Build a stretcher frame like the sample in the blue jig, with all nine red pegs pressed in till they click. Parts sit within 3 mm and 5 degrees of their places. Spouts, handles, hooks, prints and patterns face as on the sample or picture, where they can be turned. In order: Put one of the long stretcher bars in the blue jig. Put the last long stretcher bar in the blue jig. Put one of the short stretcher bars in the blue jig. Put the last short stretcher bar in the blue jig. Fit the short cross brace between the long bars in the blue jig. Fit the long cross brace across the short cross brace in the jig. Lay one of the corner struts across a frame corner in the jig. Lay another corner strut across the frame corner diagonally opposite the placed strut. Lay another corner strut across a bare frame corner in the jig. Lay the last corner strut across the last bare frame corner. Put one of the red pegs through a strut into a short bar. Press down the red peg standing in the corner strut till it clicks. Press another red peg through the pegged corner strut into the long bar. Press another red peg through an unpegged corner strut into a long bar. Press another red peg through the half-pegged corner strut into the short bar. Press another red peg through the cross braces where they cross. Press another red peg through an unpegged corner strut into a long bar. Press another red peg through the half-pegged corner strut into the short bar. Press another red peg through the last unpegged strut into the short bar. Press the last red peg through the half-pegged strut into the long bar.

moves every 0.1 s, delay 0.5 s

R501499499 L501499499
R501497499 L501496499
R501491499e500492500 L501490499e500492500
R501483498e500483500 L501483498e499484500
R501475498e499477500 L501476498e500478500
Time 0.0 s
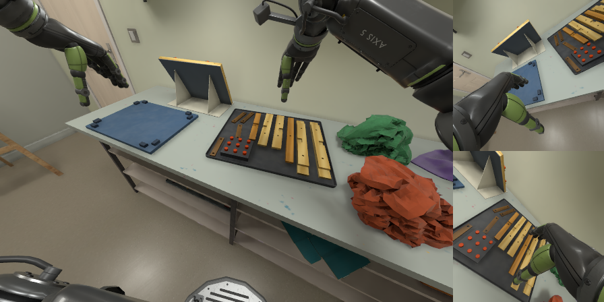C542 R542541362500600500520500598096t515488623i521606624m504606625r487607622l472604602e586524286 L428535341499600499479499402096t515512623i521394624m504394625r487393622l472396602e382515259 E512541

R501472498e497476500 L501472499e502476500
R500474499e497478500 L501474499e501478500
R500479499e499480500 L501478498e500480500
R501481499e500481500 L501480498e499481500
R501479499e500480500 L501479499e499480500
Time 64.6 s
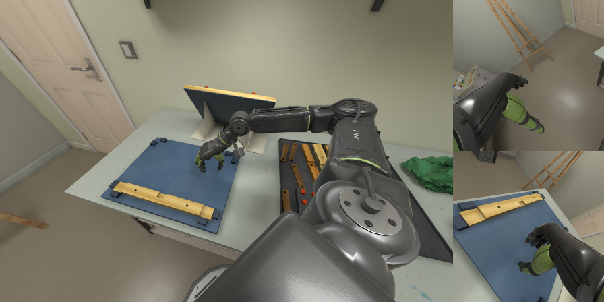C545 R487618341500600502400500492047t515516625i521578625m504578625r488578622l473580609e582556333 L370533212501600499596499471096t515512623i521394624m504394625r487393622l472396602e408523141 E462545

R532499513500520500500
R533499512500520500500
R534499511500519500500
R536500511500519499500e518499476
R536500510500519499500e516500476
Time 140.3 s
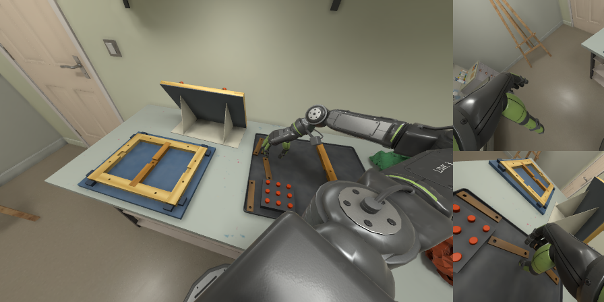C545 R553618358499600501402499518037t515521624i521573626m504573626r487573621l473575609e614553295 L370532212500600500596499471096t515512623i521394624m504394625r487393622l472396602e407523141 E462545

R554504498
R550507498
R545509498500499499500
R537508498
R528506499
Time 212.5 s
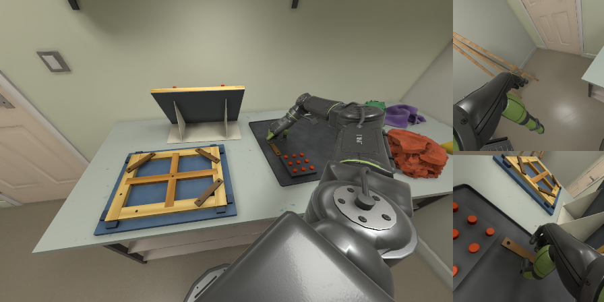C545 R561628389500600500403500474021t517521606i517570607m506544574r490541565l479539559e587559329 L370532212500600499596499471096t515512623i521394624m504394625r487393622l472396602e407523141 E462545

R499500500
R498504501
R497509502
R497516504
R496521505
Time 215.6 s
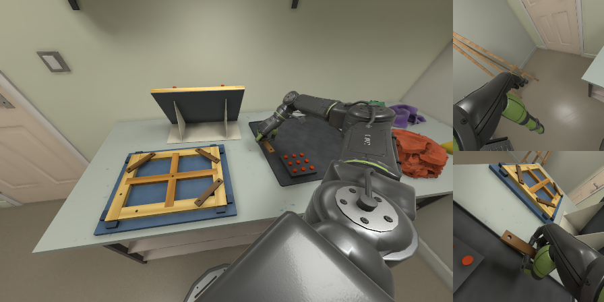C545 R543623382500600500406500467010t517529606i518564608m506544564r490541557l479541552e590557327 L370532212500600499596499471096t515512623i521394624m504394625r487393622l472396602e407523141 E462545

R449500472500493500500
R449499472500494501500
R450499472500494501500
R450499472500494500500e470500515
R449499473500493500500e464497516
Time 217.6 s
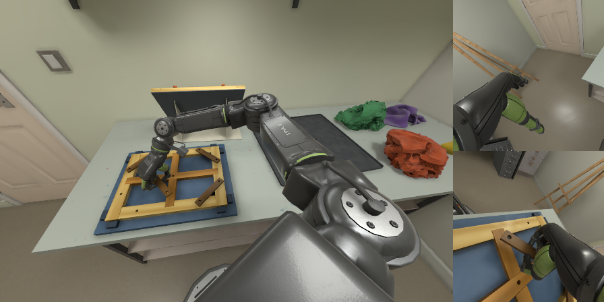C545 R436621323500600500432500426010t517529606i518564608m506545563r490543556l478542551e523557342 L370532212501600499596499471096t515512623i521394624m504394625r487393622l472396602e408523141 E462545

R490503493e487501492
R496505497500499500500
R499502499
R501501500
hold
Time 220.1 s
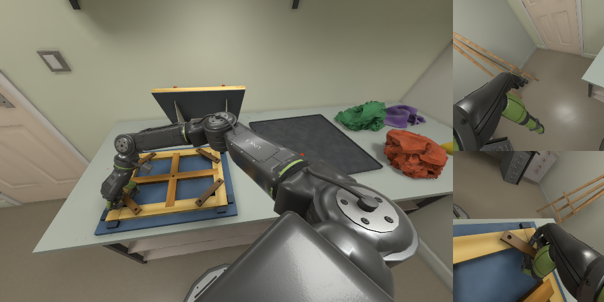C545 R413628310499600499441499419010t517529606i518564608m506545563r490543556l478542551e498565331 L370533212501600499596499471096t515512623i521394624m504394625r487393622l472396602e408523141 E462545

Rt500503499i501494497
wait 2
Rt500501500i501497499
R502501500t500500499i500500501
Rt500498500i500502500
R501499499t499495501i499504500
Rt499494502i499506500m500499503r500499502l500499501
R501497500t500496500i499506500m500499506r500497504l501497503
R501493499i499507500m500500506r500499505l500499504
R501487498t500500499i499506501m500500506r500499503l500499503
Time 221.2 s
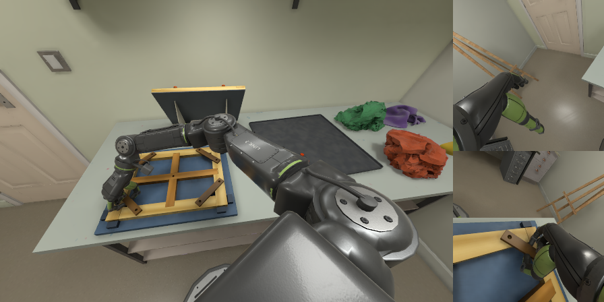C545 R413629310499600499441499419011t517529606i518564608m506545563r490543556l478542551e498566331 L370533212501600499596499471096t515512623i521394624m504394625r487393622l472396602e408523141 E462545

R501479500i500500501m500500505r500501504l501499505
R501474501501500499500i500498500m500499504
R501478500r500501503l501500504e499484501
R501484500r500500502l500500502
R502492500m500500501
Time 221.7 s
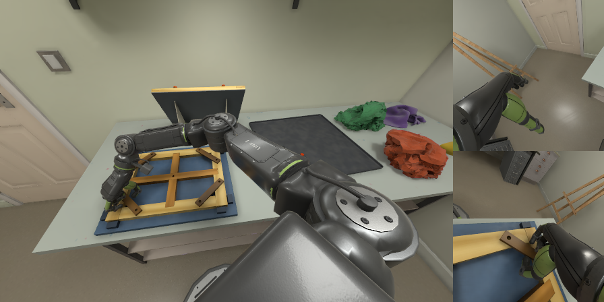C545 R413628310499600499441499419020t517523607i517572607m506544569r490541560l478540554e498565331 L370533212501600499596499471096t515512623i521394624m504394625r487393622l472396602e408523141 E462545

R501495500r500499501
hold
Rr500499501
Ri500500501
Rt501498504i500503506m500500504
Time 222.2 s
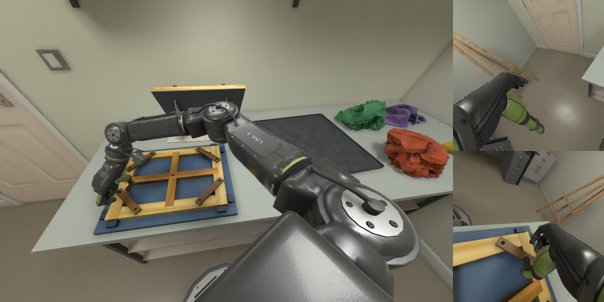C545 R413617310500600500441500419019t517523606i517571607m506543574r490542564l479539559e499558332 L370532212501600499596499471096t515512623i521394624m504394625r487393622l472396602e409522141 E462545

Rt501489513i501514515m499505522
Rt501476517i503526516m498524542
Rt499471512i506529509m498555544
Rt499476504i506517502m499552527
Rt498487499i504508499m503539508
Rm502517500
hold
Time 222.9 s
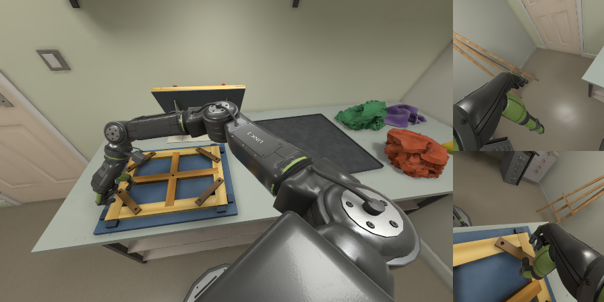C545 R413617310500600500441500419024t518520612i517576615m507543581r490541566l479539559e499558332 L370532212501600499596499471096t515512623i521394624m504394625r487393622l472396602e409522141 E462545

Rt499499500
hold
hold
R508499501t500505501i500497501m500497500
R515499503500501500500t500512501i500484501m500488500
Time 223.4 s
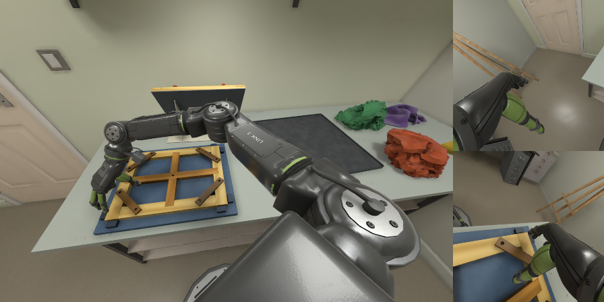C545 R413617310500600500441500419096t516489623i523605624m506603625r490541566l479539559e499558332 L370532212501600499596499471096t515512623i521394624m504394625r487393622l472396602e409522141 E462545

R527498506500503500500t500512501m500488500
R538497508500504500500t500513500i500488500m500488500
R548498511500504500500t500512500i500489500m500488500e546492520
R554498512500505500500t500513500i500488500m500488500e552492518
R556498512499505500500t500514500i500489500m500488500e556493515
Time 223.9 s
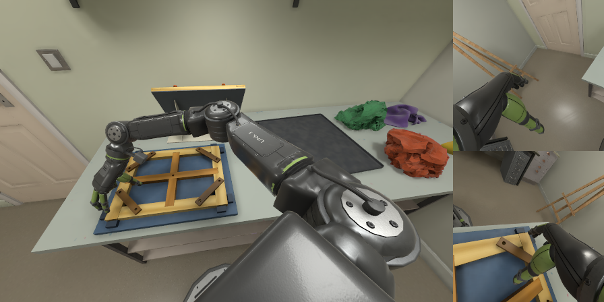C545 R414617311500600500441500419096t515491624i523604625m506604625r490541566l479539559e500558333 L370532212501600499596499471096t515512623i521394624m504394625r487393622l472396602e409522141 E462545

R556499512499505500500t500512500i500488500m500488500e557495510
R556500512500505500500t500510500i500488500m500488500e558496505
R556499512500505499500t500509500i500489500m500488500e557496500
R557499512500505499500t500509500i500494500m500493500e557498496
R557499512500505499500t500503500i500497500m500495500e558500491
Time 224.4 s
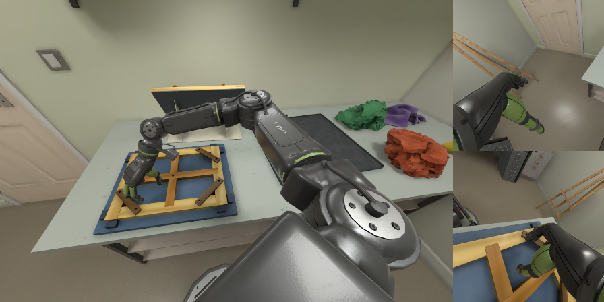C545 R437616316500600500434500424056t515511624i523580626m506584625r490541566l479539559e521554342 L370532212501600499596499471096t515512623i521394624m504394625r487393622l472396602e409522141 E462545

R556498513500505500500t500503500m500497500e558499486
R556500512499505500500t500502499i500498499e555502482
R556500512499505499500t501507499i500496499m500497499r500500498l500501498e555502477
R556500512500505499500t500501500i500499500m500499500r499500500l501500500e552502473
R556500513500505499500t500504499i500498500m500498499r500500499l500500499
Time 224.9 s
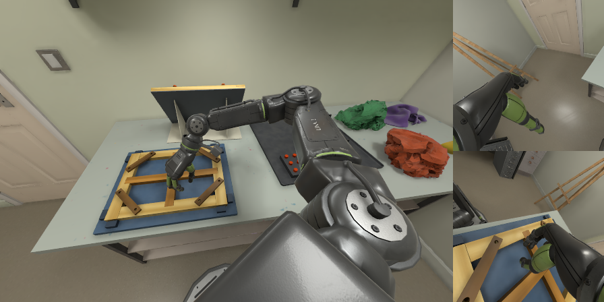C545 R466616322500600500427500431025t515526624i523565626m506567625r490541566l479539559e552553344 L370532212501600500596499471096t515512623i521394624m504394625r487393622l472396602e408523141 E462545

R556499513500505499500t500498501i500502501m500501501r500500501l500500501
R556499512500505499500r500500501
R556500512500505499500
R555500513499505500500
R555499513500505500500
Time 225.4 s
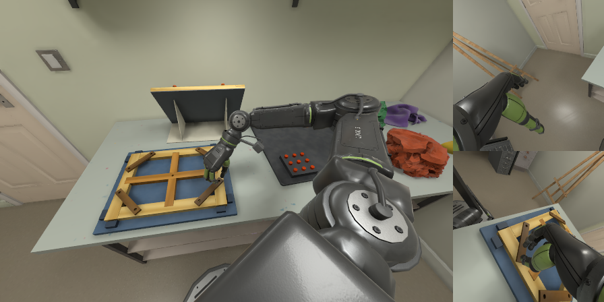C545 R496616329499600500421500438017t515531624i523563625m506564625r490540565l479539559e582553333 L370531212501600499596499471096t515512623i521394624m504394625r487393622l472396602e408522141 E462545

R555499513500505499500e523504464
R555500512500505499500e519505467
R555501512499505499500e515505471
R554503512499505499500
R550504512500505499500
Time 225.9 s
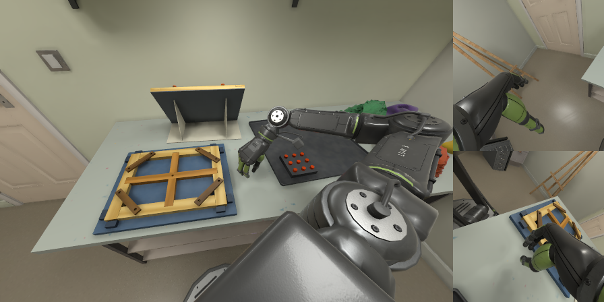C545 R525616336499600500416499446020t515529625i523564626m506565626r490540566l478539559e604555313 L370531212501600500596499471096t515512623i521394624m504394625r487393622l472396602e408522141 E462545

R545505511500504499500
R537505509500503499500
R528505507500503499500
R520504505
R514502504500501499500
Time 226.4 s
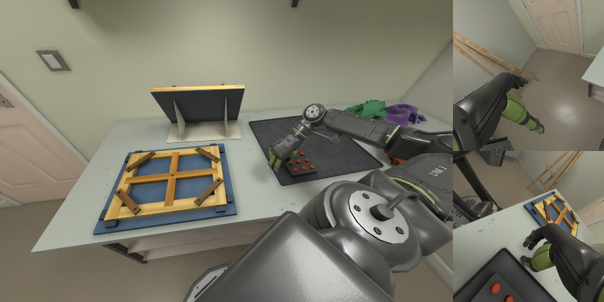C545 R555617342499600500411499455020t515529625i523564626m506565626r490540566l478539559e613557296 L370531212500600500596499471096t515512623i521394624m504394625r487393622l472396602e408522141 E462545

R508501503
R505500502
hold
hold
hold
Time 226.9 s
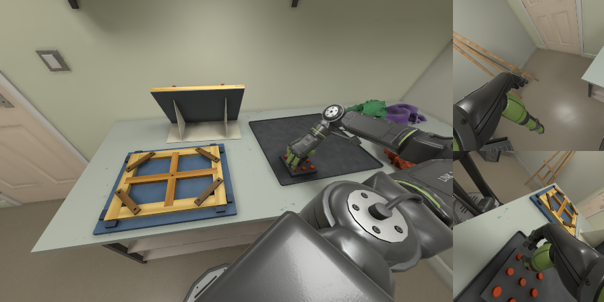C545 R572619346500600500409500459020t515529625i523564626m506565626r490540566l478539559e615557291 L370531212500600500596499471096t515512623i521394624m504394625r487393622l472396602e407522141 E462545

hold
hold
R497500501
R496501501
hold
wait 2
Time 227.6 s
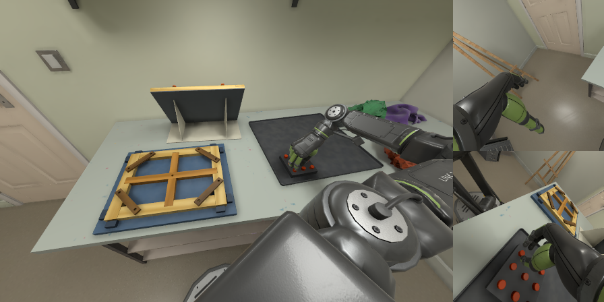C545 R574620347500600500409500460020t515529625i523564626m506565626r490540566l478539559e615557291 L370531212500600499596499471096t515512623i521394624m504394625r487393622l472396602e408522141 E462545

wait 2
R500502501e499495502
R500506501500501500500
R499510501
R499513500
R499510500
R499506501t500506500i500494500m500494500
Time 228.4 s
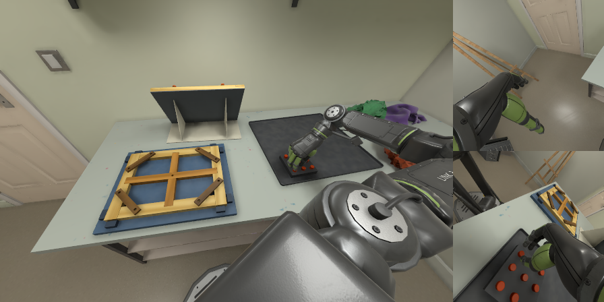C545 R573620347500600500409500460020t515529625i523564626m506565626r490540566l478539559e615557292 L370531212500600499596499471096t515512623i521394624m504394625r487393622l472396602e408522141 E462545

R499503501
R499501500t500506499i500493499m500494499
Rt500506499i500493499m500494499
Rt500504499i500497499m500498499
Rt501509497i499496498m500496498r500500499l501500499
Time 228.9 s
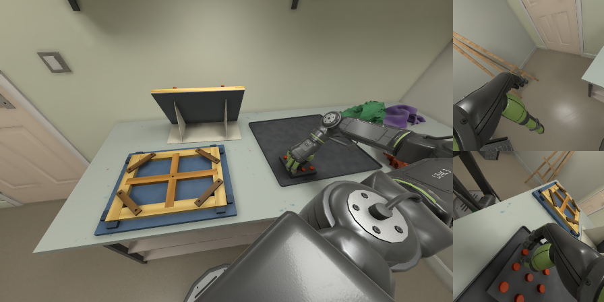C545 R573627347500600500408500461020t515529625i523564626m506565626r490540566l478539559e615557293 L370533212500600500596499471096t515512623i521394624m504394625r487393622l472396602e407524141 E462545

Rt501515495i499494498m500494497r500500497l501500497
Rt501515495i499493498m500493497
Rr500500497
Ri498493497r500500497l501500498
R499494501l501500498
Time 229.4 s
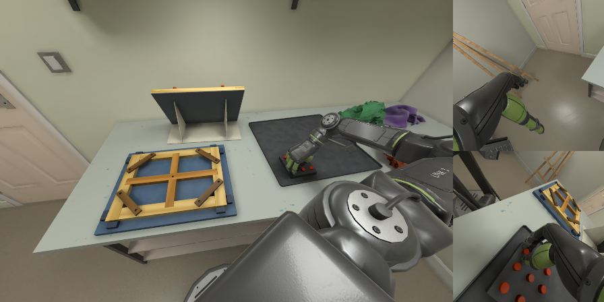C545 R573628347500600500408500460009t515534625i524557626m506558626r490540566l478539559e614557293 L370533212500600500596499471096t515512623i521394624m504394625r487393622l472396602e407524141 E462545

R498487501r500500497l500500498
R492479499l500500498
R483474497r500501497l500500498
R468475495
R454480494r500501498l500501498
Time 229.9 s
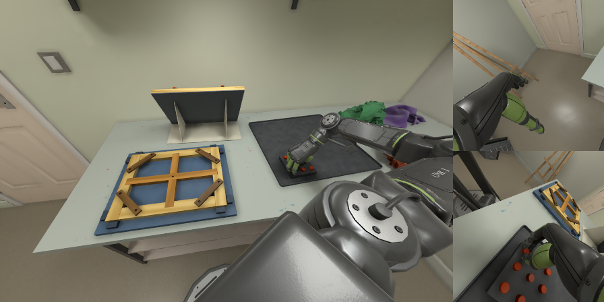C545 R573628347500600500408500460007t515535624i524557626m506558625r490540562l479539556e614557293 L370533212500600499596499471096t515512623i521394624m504394625r487393622l472396602e407524141 E462545

R447485493
R445488492
R445493491r499501499l500501499
R445497491500500501500
R445499491
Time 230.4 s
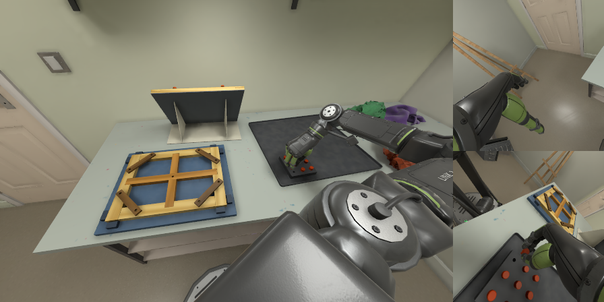C545 R566618346500600500408500460007t515535624i524557625m506558625r490541558l479539553e615556292 L370533212500600499596499471096t515512623i521394624m504394625r487393622l472396602e407524141 E462545

R445499492
R445499492
R445499491
R445500491
R445500491
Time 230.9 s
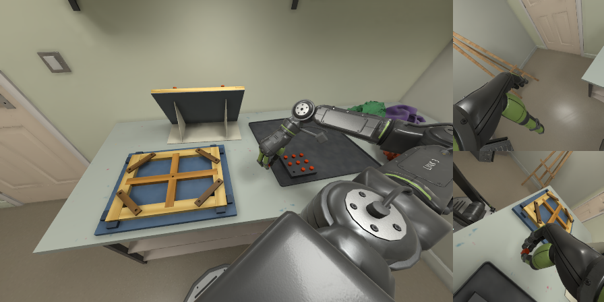C545 R538612341500600500408500460007t515535624i524557625m506558625r490542556l478541551e611555302 L370533212500600499596499471096t515512623i521394624m504394625r487393622l472396602e407524141 E462545

R445499491e461497534 Le500501500
R445499491
R445499492
R446500491
R446499491t502514496r500501499l500501500
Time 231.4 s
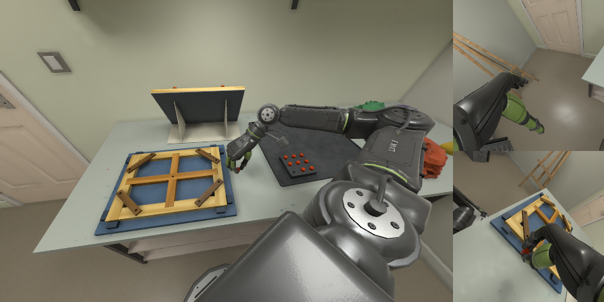C545 R509612336500600500408500460007t515535624i524557625m506558625r490542556l478541551e598554320 L370533212500600499596499471096t515512623i521394624m504394625r487393622l472396602e407524141 E462545

R446499491e447497519
R446499490e447496515
R446499491e446496510
R446500491e445497506
R447499491
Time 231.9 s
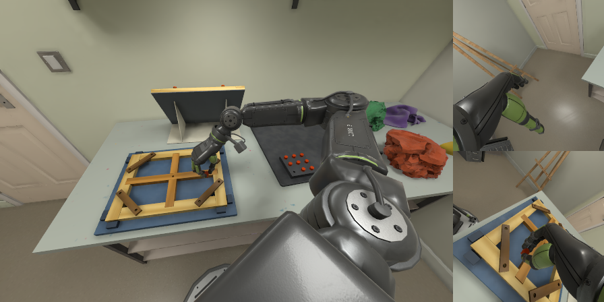C545 R479612331501600500408501460007t515535624i524557625m506558625r490542556l478541551e574553337 L370533212501600499596499471096t515512623i521394624m504394625r487393622l472396602e407523141 E462545

R447497490
R447499490
R447500491
R448500492e449503487
R453500492e454503485
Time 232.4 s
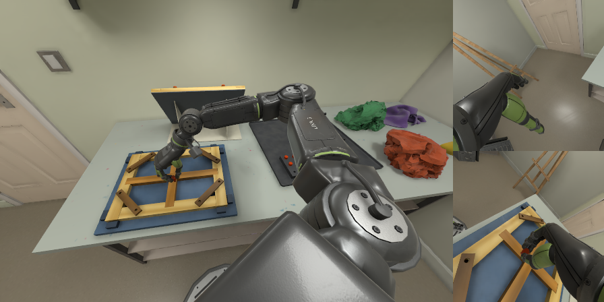C545 R450612326501600499408501460007t516536624i524557625m506558625r490543556l478542551e545550344 L370532212501600499596499471096t515512623i521394624m504394625r487393622l472396602e408523141 E462545

R458500493e459504483
R467501494e467506484
R475500496e474505486
R484501498
R490503499
